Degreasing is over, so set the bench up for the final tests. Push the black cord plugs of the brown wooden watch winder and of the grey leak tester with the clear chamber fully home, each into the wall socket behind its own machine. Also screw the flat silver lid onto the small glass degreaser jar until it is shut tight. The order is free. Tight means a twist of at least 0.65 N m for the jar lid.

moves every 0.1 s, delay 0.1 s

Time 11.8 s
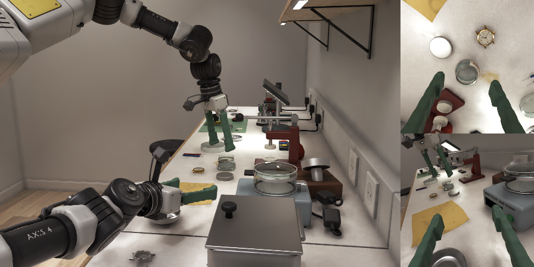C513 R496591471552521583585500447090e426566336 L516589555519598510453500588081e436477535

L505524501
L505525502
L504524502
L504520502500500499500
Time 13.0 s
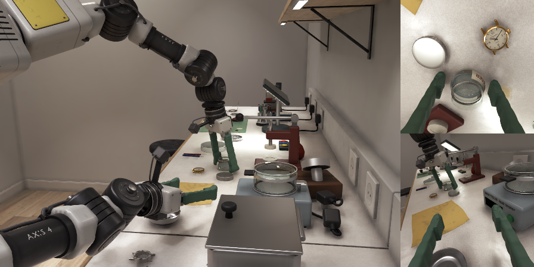C513 R496591471552521583585500447090e426566336 L520606556518598510452500588078e443489533

L500500500500500500460
L500500500500500500460
L500500500500500500490
L500500500500500500490
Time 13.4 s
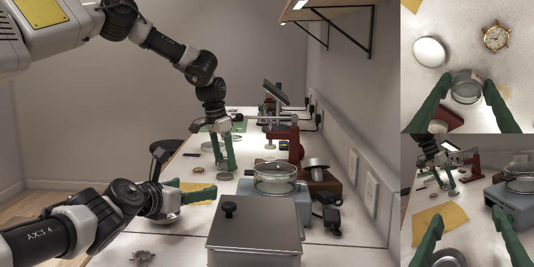C513 R496591471552521583585500447090e426566336 L520606557518598510452500588060e443489533

L500500500500500500490
hold
hold
hold
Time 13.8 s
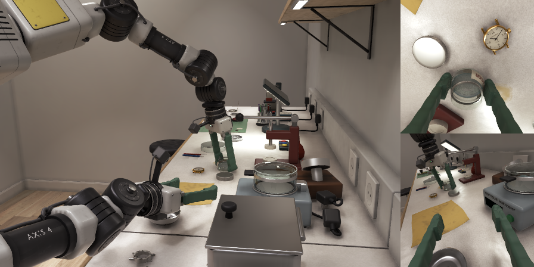C513 R496591471552521583585500447090e426566336 L520606557518598510452500588059e443489533

hold
L500496500
L500492499
L500487496e498487498
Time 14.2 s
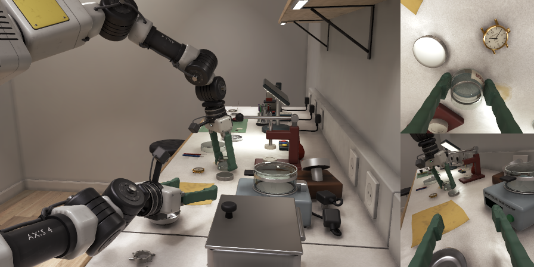C513 R496591471552521583585500447090e426566336 L520605557518598510452500588059e442489533

L500484491e498487498
L501483483500502500500e496486499
R500500499 L501486477e498485496
L502489468500503500500e501487494
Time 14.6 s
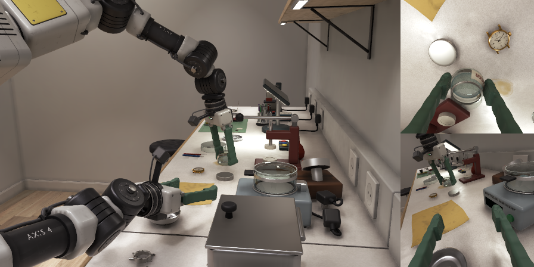C513 R496591471551521583585500447090e426566336 L520599551519598510453500588059e441484532

L502494461500504501500e504489491
L502498459500504500500
L502501458500504500500
L502503459500504500500
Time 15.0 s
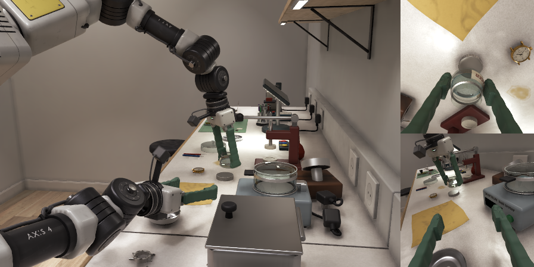C513 R496591470552521583585500447090e426565336 L521597534519598509458500591059e442479529

L502504461499504500500e508501491
L501506465499504500500e507507495
L501509471
L501511479500502500500
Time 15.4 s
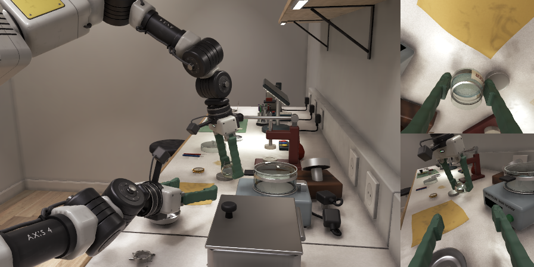C513 R496591470552521583585500447090e426566336 L522599518520598508463500593059e446479525

L501513486e506510497
L501512492e503513502
L500510497e501510503
L500506499e501506501
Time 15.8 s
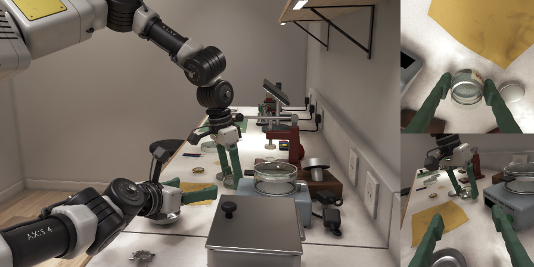C513 R496591470552521583585500447090e426565336 L522604512520598508465500594059e449483523

L500503500
hold
hold
hold
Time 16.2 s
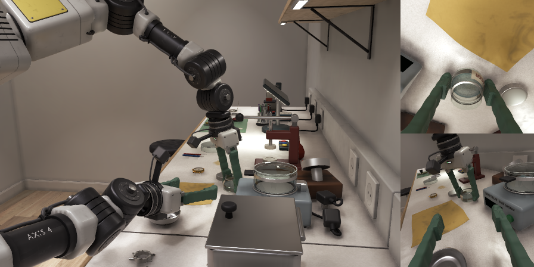C513 R496591470552521583585500447090e426566336 L522606512520598508465500594059e449485523

L500500500500500500516
hold
hold
hold
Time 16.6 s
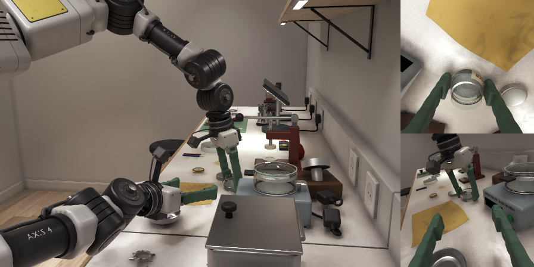C513 R496591470552521583585500447090e426566336 L522606512520598508465500594063e449485523

hold
hold
L500499500
L500495500
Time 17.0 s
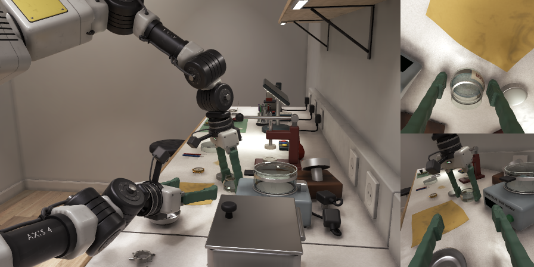C513 R496591470552521583585500447090e426566336 L522606512520598508465500594076e449485523

L499488500
L499479500
L499472503500499501497
L498472509499497503500
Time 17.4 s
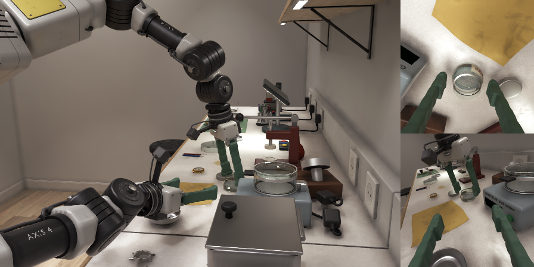C513 R496591470551521583585500447090e426566336 L522599512520598508465500594076e448482524

L496476517497494504500
L495486528496490506500
L494496536496488508500
L494503536496488509500
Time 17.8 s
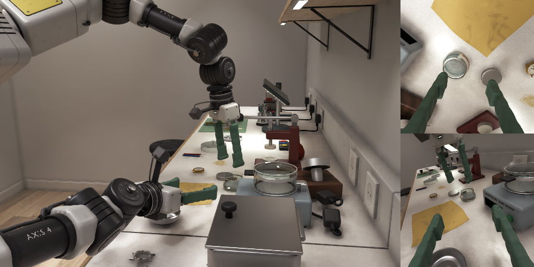C513 R496591470552521583585500447090e426566335 L520590522512599505454501589073e445478526

L494506532496489508500
L495506523498492506500
L496505515499494503500
L499502507
